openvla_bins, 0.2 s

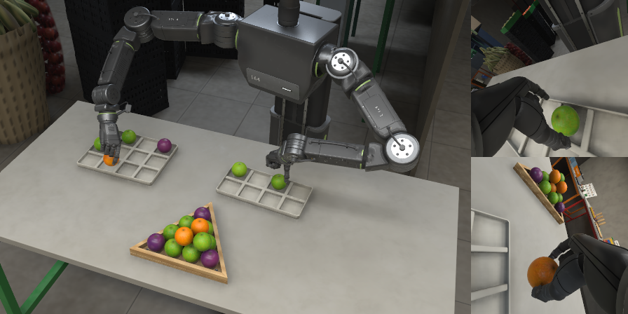R -406 0 1696, -25 81 53, 43 58 -69, 32, tips 13 8 105, 13 66 105, 5 38 53, -8 34 48, -18 34 44. L 145 49 1694, -2 77 64, 43 58 -69, 47, tips 13 1 105, 12 -80 105, 5 -37 62, -8 -33 55, -18 -33 50. Base. Camera 1191, 1 -77 -64

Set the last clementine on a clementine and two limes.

154 141 102 126 153 137 51 128 128 128 128 128 128 128 128 128 128 128 128 128 128 128 128 128 128 128 128 128 150 128 128 128 128 128 128 128 128 128 128 128 128 128 128 128 128 128 128
